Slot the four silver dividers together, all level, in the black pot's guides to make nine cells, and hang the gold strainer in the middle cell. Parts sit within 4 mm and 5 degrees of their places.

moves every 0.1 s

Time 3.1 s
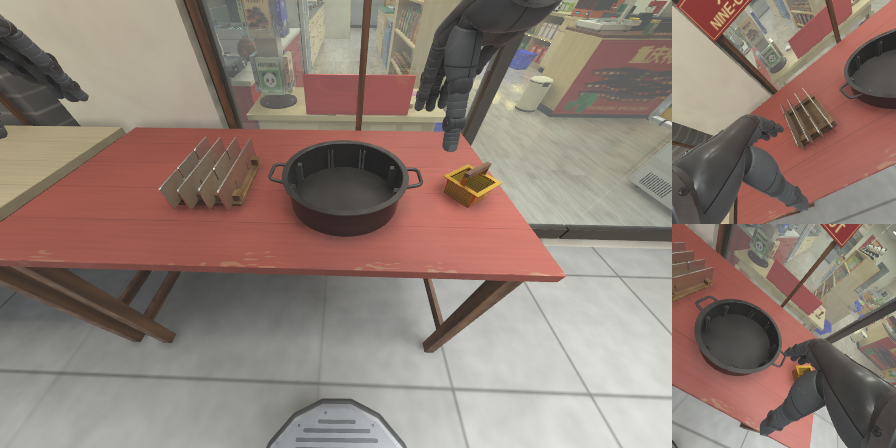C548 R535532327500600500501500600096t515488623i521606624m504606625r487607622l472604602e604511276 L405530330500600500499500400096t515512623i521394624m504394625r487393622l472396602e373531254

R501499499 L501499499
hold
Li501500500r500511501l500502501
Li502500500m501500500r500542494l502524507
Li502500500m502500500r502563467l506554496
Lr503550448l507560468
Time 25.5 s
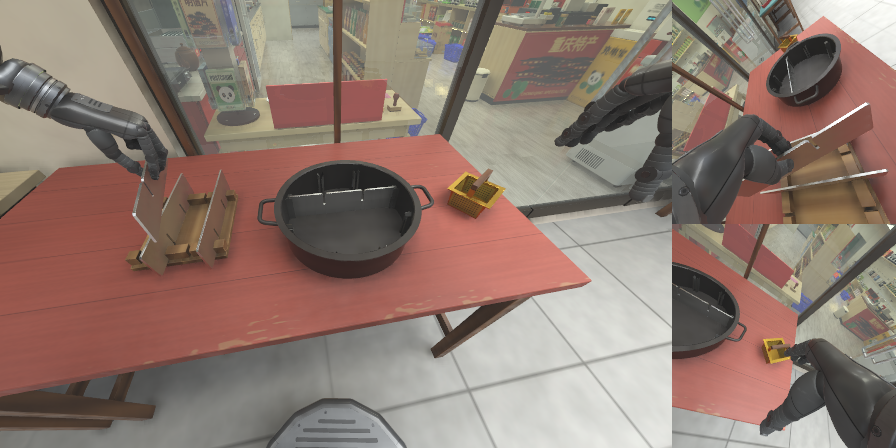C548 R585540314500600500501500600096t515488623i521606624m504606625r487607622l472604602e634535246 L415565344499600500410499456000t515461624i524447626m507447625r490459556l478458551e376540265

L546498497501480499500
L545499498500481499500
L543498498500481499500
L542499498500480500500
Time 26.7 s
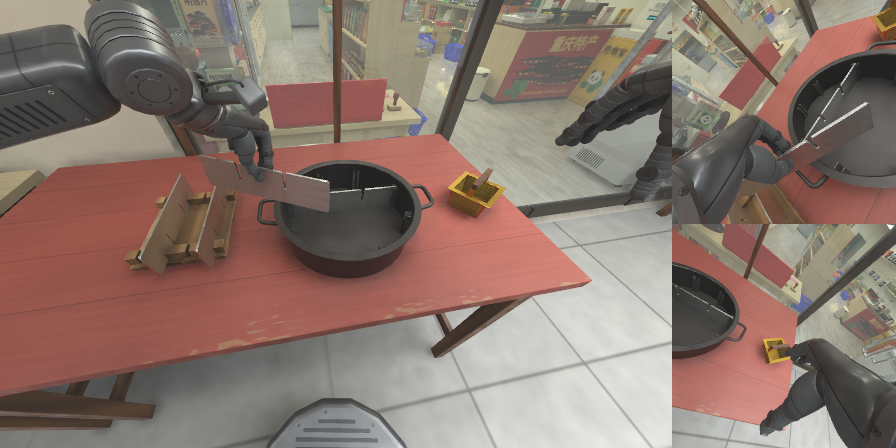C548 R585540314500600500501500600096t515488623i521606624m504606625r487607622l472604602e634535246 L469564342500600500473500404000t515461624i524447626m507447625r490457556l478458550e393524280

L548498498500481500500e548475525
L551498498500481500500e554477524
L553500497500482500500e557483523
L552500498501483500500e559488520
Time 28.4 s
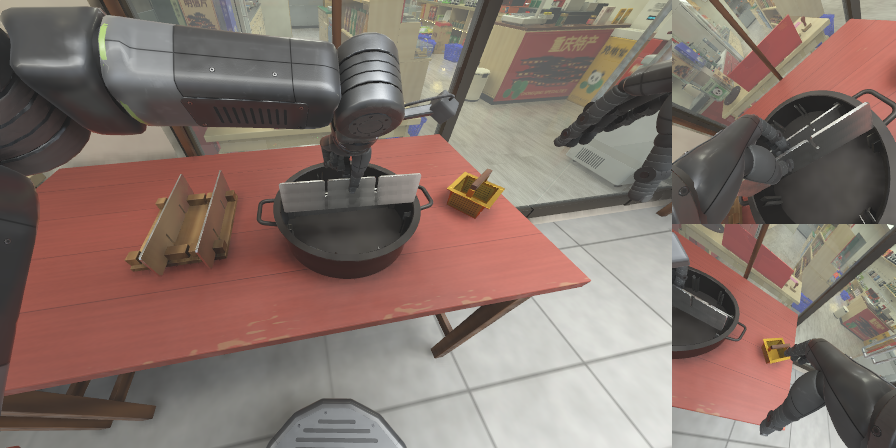C548 R584540314500600500501500600096t515488623i521606624m504606625r487607622l472604602e633535246 L510570341500600500514500401000t515461624i524447626m507447625r490457556l478458550e436515296

hold
hold
L499501497502499500500
L499504496504498500500
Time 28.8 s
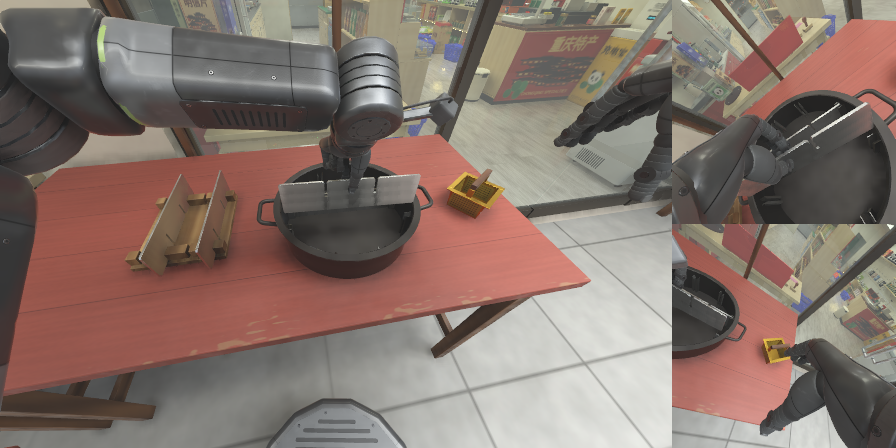C548 R585540314500600500501500600096t515488623i521606624m504606625r487607622l472604602e633535246 L509571341500600502514502401000t515461624i524447626m507447625r490457556l478458550e436514296

L499506496505498500500
L499506496504499500500
L499507496
L499508495501500500500
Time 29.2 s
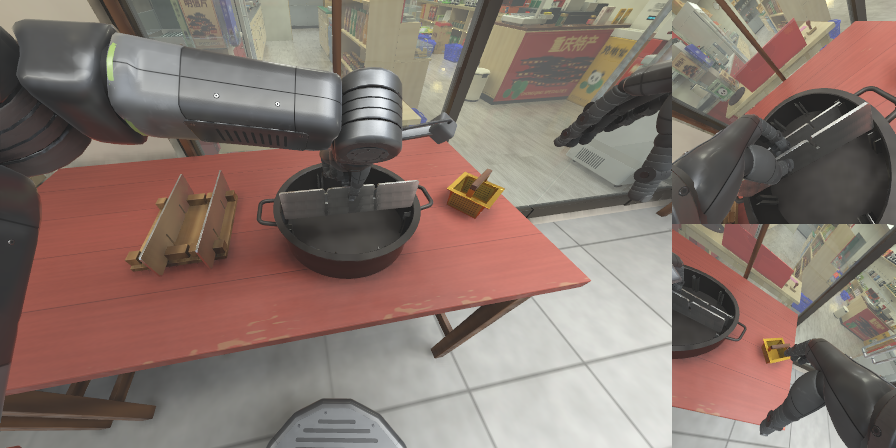C548 R585540314500600500501500600096t515488623i521606624m504606625r487607622l472604602e633535246 L509574340499600506516506401000t515461624i524447626m507447625r490457556l478458550e436515296

L499508494
L500507493e503499500
L500507494
L499506496
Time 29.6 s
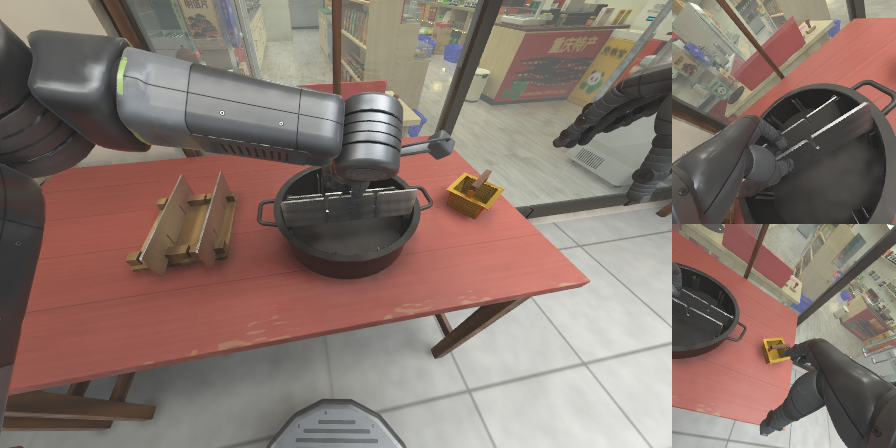C548 R584541314500600500501500600096t515488623i521606624m504606625r487607622l472604602e633535246 L510578338499600507516507401000t515461624i524447626m507447625r490457556l478458550e436515297

L499507498
L499505500
L499503500
hold
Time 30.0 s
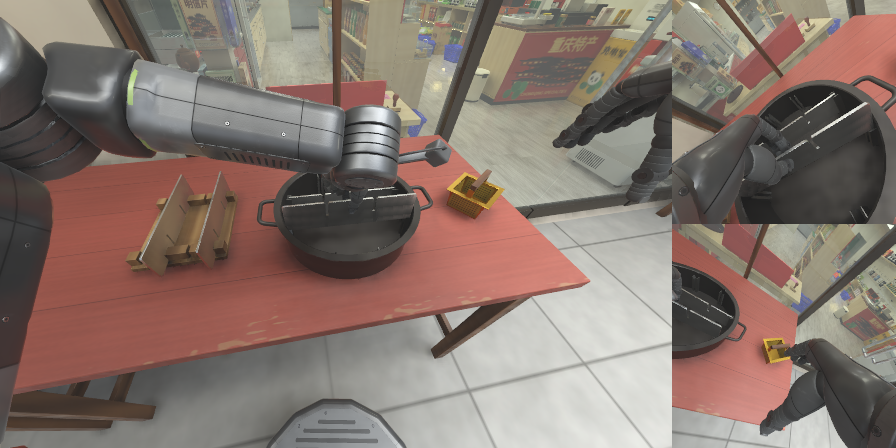C548 R584541314500600500501500600096t515488623i521606624m504606625r487607622l472604602e633535246 L510580338499600507516507401000t515461624i524447626m507447625r490457556l478458550e437517297

hold
Lt502484494i498509496m499507497l500501501
L499501499t503474488i497514493m499512494r500500501
L499507499t504467483i496517491m498515491
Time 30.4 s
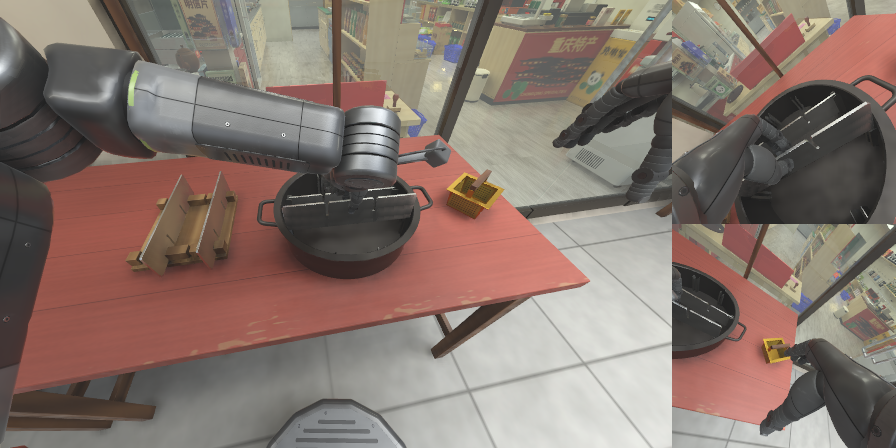C548 R584541314500600500501500600096t515488623i521606624m504606625r487607622l472604602e633535246 L510581338499600507516507402000t515461624i525448625m508447625r490457556l478459551e437517298

L499513499m498515492
L499519498i495517492r500500499
L499522499i500518492
L499522499m500516491
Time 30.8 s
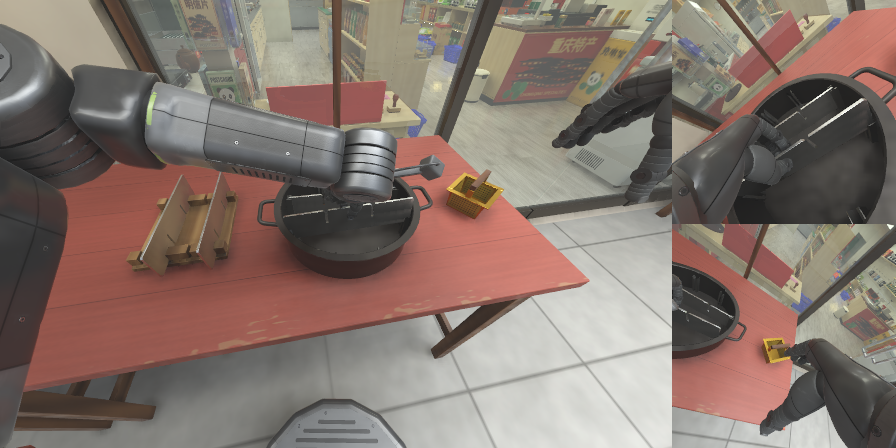C548 R585541314500600500501500600096t515488623i521606624m504606625r487607622l472604602e633535247 L510587338500600507516507402000t513460623i524448625m504447625r490457556l478459551e437520299

L499521499
L499521498e504508504
L499522498e505509505
L499522499e505509504
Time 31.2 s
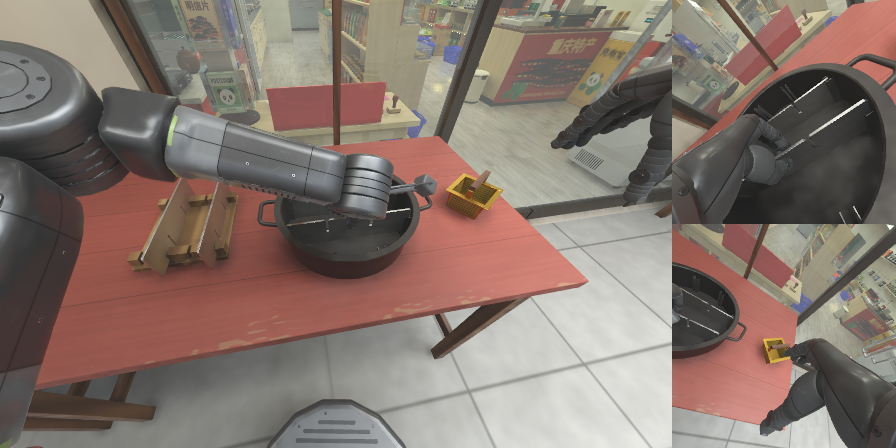C548 R585541315500600500501500600096t515488623i521606624m504606625r487607622l472604602e633535247 L510594338500600507516507402000t514460623i523448625m507447625r490457556l478459551e438523301

L499521499
L499513499
hold
hold
hold
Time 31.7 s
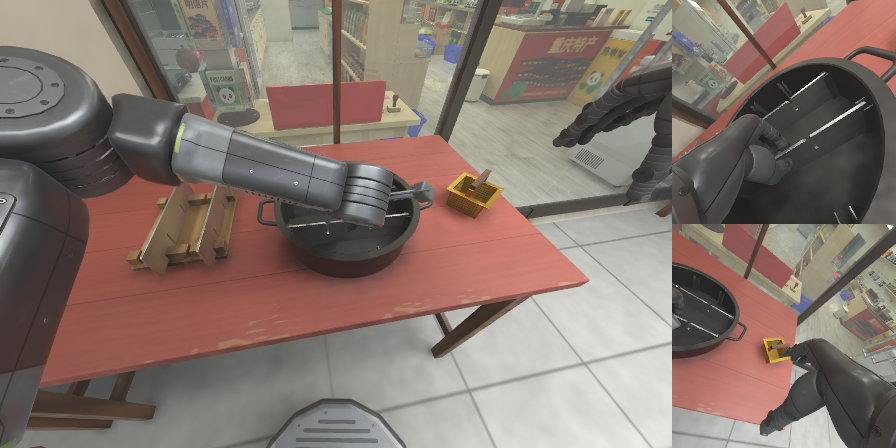C548 R584541314500600500501500600096t515488623i521606624m504606625r487607622l472604602e633535247 L510596338500600507516507402000t514460623i523448625m507447625r490457556l478459551e439524302

L499505499t503483493i498509496m499509495
L499502499t501500500i500500501m500501500
L499498499t500501500i500499500m500499500
L499493499t500501500i500499500m500498500
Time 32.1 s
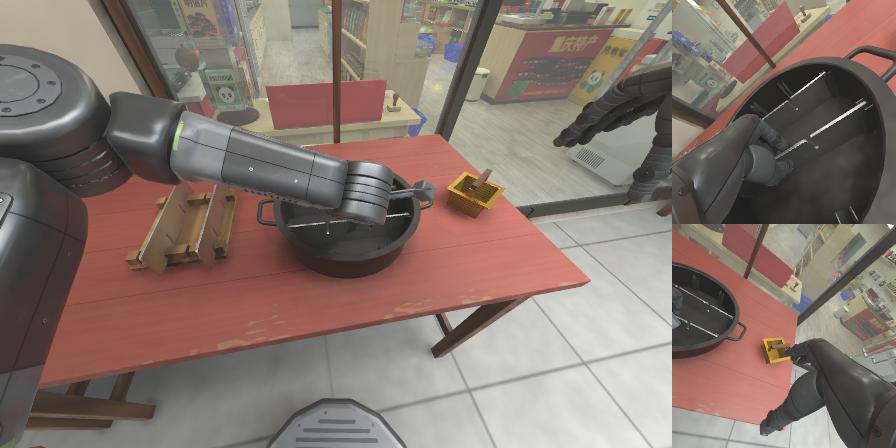C548 R585541314500600500501500600096t515488623i521606624m504606625r487607622l472604602e633535246 L510595338499600506516506401001t514463624i523447627m507446626r490457556l478459551e439524301

L499483499t500501500i500498499
L499472498t500501500i500496500m500497500
L495462499500503500500t501507500i501487499m500492500r500501504l500500501e490480490
L489457500500507500500t501508500i501486498l501502505
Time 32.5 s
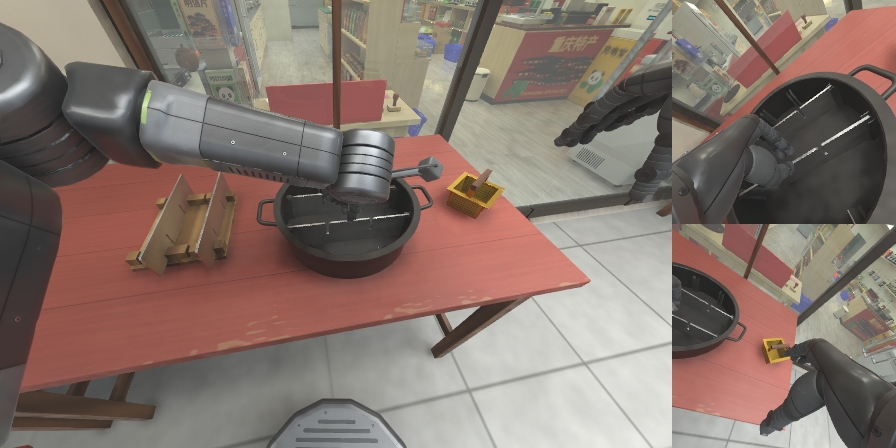C548 R584540314500600500501500600096t515488623i521606624m504606625r487607622l472604602e633535246 L509584338500600507513507401011t514467624i523441627m507440625r490458558l478459552e436519299

L478461502500512500500t501505500i500492498r500503504l500501504
L468472504499516500500r500501505l500501502
L463483505499519500500t500499500r500501505l500500502
L463492505499519500500i500501500
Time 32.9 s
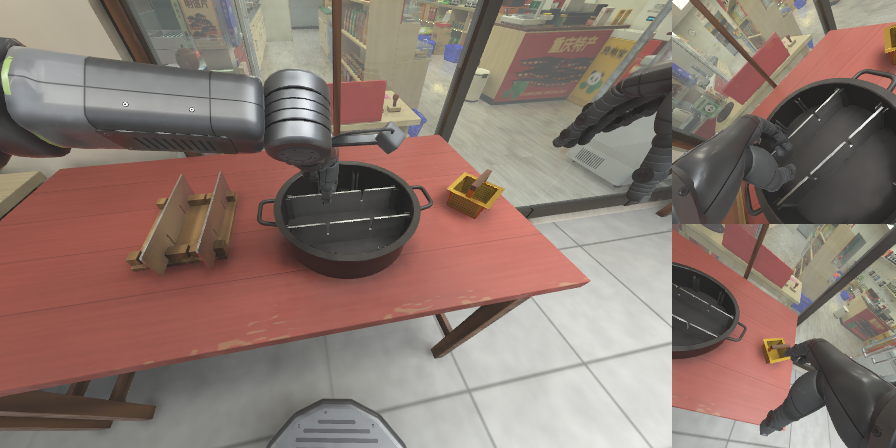C548 R584541314500600500501500600096t515488623i521606624m504606625r487607622l472604602e634535246 L496574340501600506490506401018t515470624i523436625m507437625r490460564l478460556e419517293

L465497504500519501500r500500502e457512485
L467499504500519501500r500500502l501500502e460513484
L468499504499519501500e464515484
L469499504499519500500e467516484
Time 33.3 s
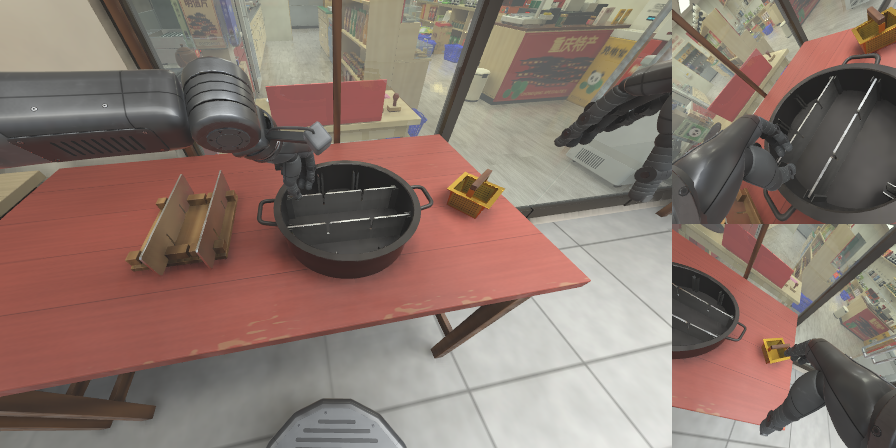C548 R585540314500600500501500600096t515488623i521606624m504606625r487607622l472604602e634535246 L483573342501600504463504407018t515470624i523437625m507437625r490460566l479460558e401522286

L469500504499519501500l500500501
L469499504500520501500
L470500503499519501500
L471500503499519501500
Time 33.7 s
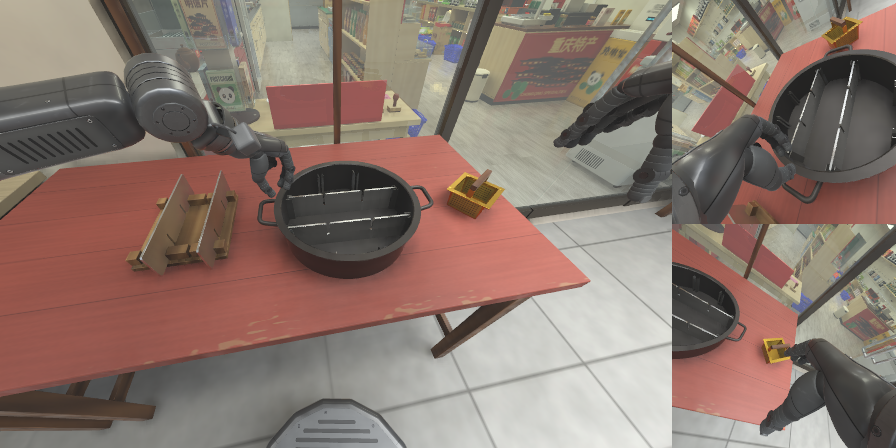C548 R585541314500600500501500600096t515488623i521606624m504606625r487607622l472604602e634535246 L471573344501600503439503421018t515470624i523437625m507437625r490460566l478460559e390529280

L471499504499519501500
L470499504500519500500
L469499504500520500500
L469499503500520501500e493509495
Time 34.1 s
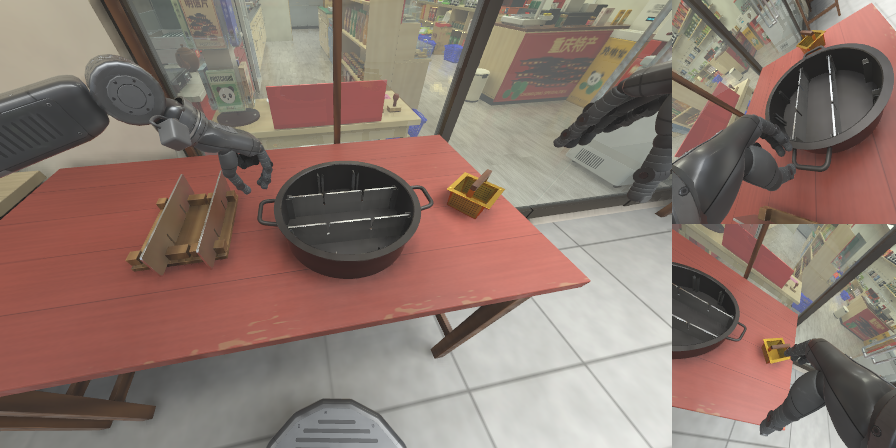C548 R585541314500600500501500600096t515488623i521606624m504606625r487607622l472604602e634535246 L458573346501600502420502440018t515470624i523437625m507437625r490460566l478460559e384536277

L469499504500519501500
L466499504499519501500
L463500505499520501500
L462501505500520501500
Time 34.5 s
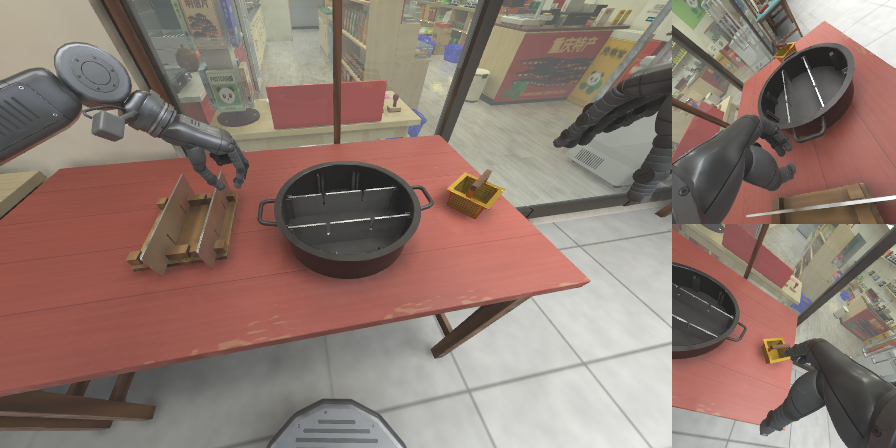C548 R585541314500600500501500600096t515488623i521606624m504606625r487607622l472604602e634535246 L444573348501600501406501465018t515470624i523437625m507437625r490460566l478460559e383540276

L461505505500518501500
L461510505499515501500
L471516503499510501500e501506502
L483518501e499505500
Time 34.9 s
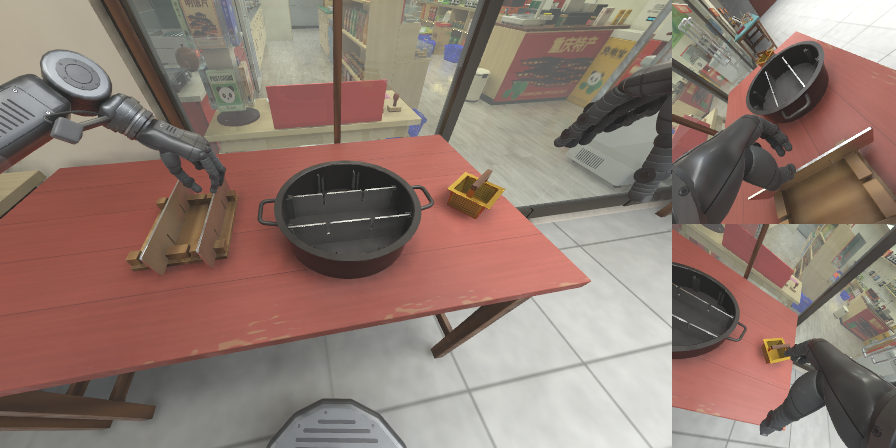C548 R585540314500600500501500600096t515488623i521606624m504606625r487607622l472604602e634535246 L430579350500600500402500483018t515470624i523437625m507437625r490460566l478460559e384543277

L493512500e499503499
L498504500
hold
hold
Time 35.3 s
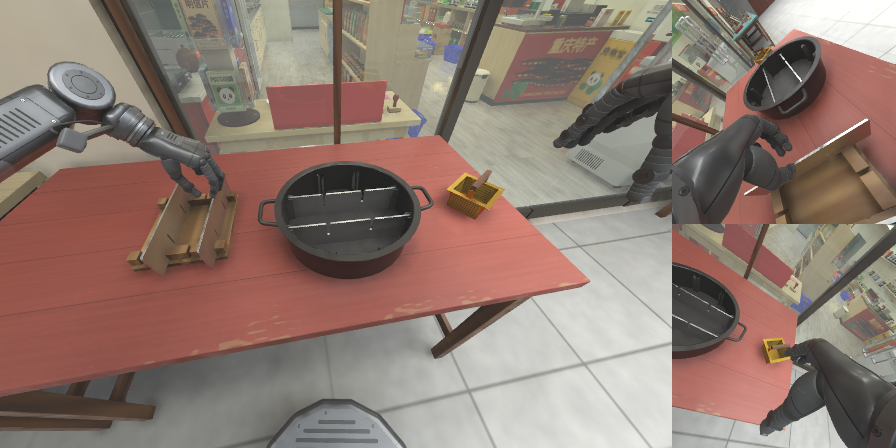C548 R585541314500600500501500600096t515488623i521606624m504606625r487607622l472604602e634535246 L429581350500600500402500483018t515470624i523437625m507437625r490460566l478460559e383544277

hold
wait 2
L501498499
hold
L501499499
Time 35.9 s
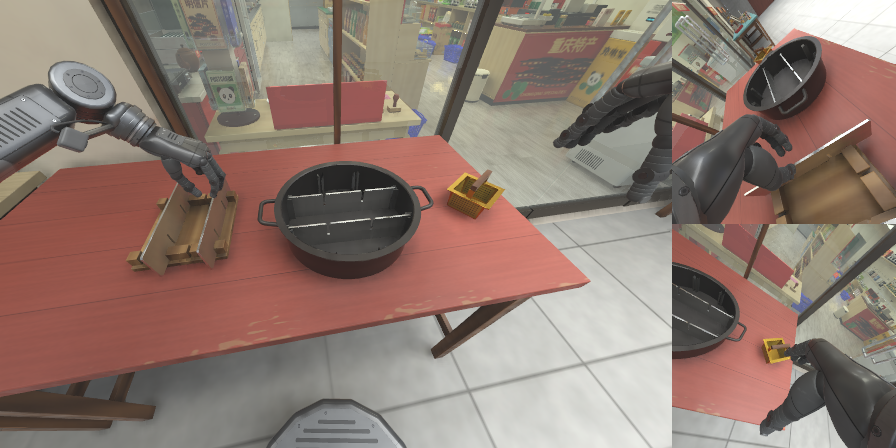C548 R585541314500600500501500600096t515488623i521606624m504606625r487607622l472604602e634535246 L429581350500600500402500483018t515470624i523437625m507437625r490460566l478460559e383544277

hold
hold
hold
L500507499
L500515499
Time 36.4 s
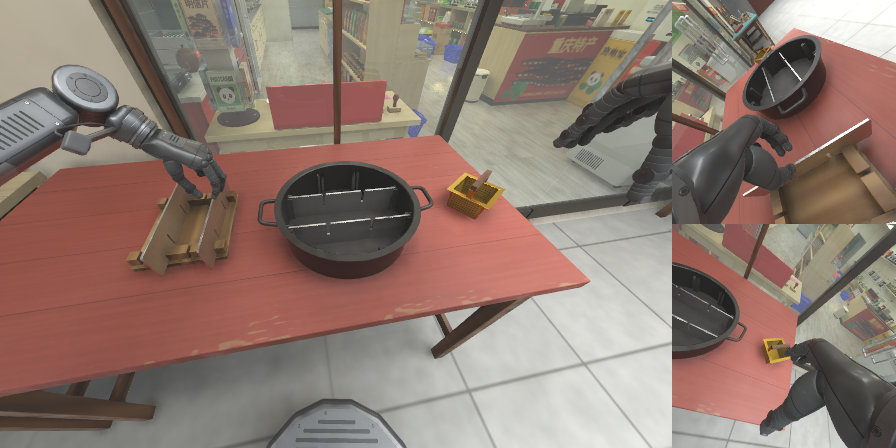C548 R585541314500600500501500600096t515488623i521606624m504606625r487607622l472604602e634535246 L429583350500600500402500483018t515470624i523437625m507437625r490460566l478460559e383545277

L499521499
L499521499t500498500i500502500m500503500
L500519499t500496500i500504500m500505500
L500514499t500496500m500505500
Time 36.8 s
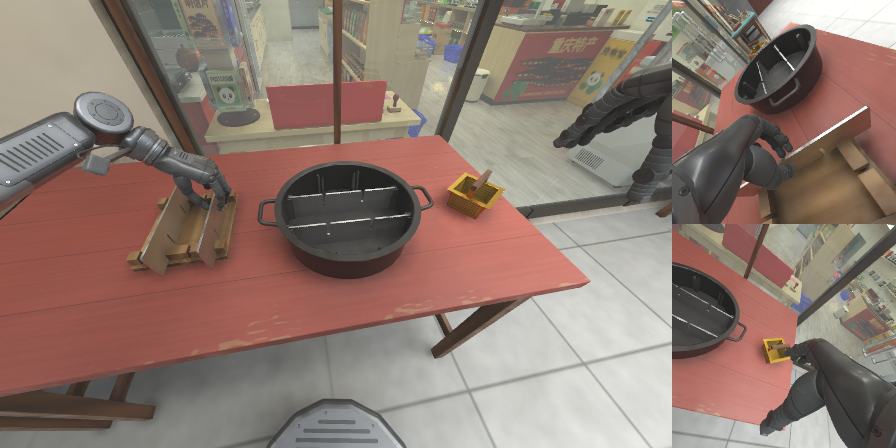C548 R585541314500600500501500600096t515488623i521606624m504606625r487607622l472604602e634535246 L429592350500600500402500483012t515467624i523439625m507441625r490460566l478460559e382549276

L500507499t500496500i500504500m500505500
L500503499t500496500i500504500m500505500
Lt500496500i500504500m500506500
L500500499t500496500i500505500m499505500
